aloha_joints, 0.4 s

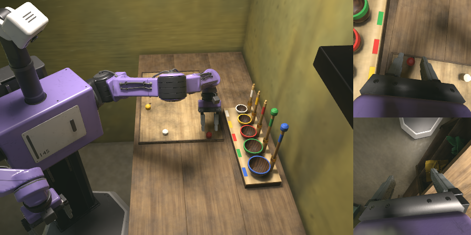R joints 158 40 38 133 -30 -76 81, 355 -161 182, 0 0 -100, 0 100 0, 94. L joints 112 15 -68 105 125 -111 59, 337 554 66, 43 -38 -82, -66 -76 0, 46. Torso joints 695. Base. Camera 930 -194 1058, -52 49 -70, 68 73 0
[1.957, 0.270, -1.190, 1.826, 2.184, -1.930, 1.035, 0.49, 2.755, 0.696, 0.662, 2.315, -0.517, -1.326, 1.420, 1.00, 0.695, 0.000, 0.000, 0.000]

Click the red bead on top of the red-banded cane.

[1.940, 0.278, -1.173, 1.819, 2.190, -1.915, 1.022, 0.49, 2.754, 0.696, 0.662, 2.315, -0.517, -1.326, 1.420, 1.00, 0.695, 0.000, 0.000, 0.000]
